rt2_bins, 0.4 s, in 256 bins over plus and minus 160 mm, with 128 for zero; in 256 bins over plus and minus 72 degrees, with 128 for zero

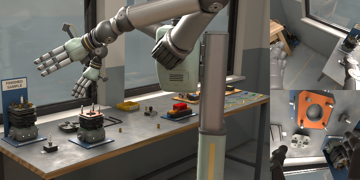R 514 -111 234, 31 8 -95, 32 93 18, 126, tips 0 -73 145, 23 72 146, 0 72 147, -23 72 146. L 469 422 469, 86 -7 -50, -8 -100 0, 126, tips 0 76 145, 23 -74 147, 0 -74 147, -23 -74 147. Base. Camera -22 1624 661, 16 -96 -22, -99 -16 1

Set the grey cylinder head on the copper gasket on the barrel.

0 181 80 105 102 115 174 0 128 128 128 128 128 128 128 128 128 128 128 128 128 127 128 128 128 128 0 128 128 128 128 128 128 128 128 128 128 128 128 128 128 128
